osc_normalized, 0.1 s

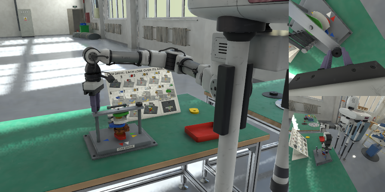R 700 285 1014, -1 1 -100, -73 68 2, 30. Base. Camera -263 643 1383, 81 -51 -30, -54 -84 -2

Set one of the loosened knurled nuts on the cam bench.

[0.000, 0.000, 0.000, 0.000, 0.000, 0.000, 0.73, 0.000, 0.000, 0.000]
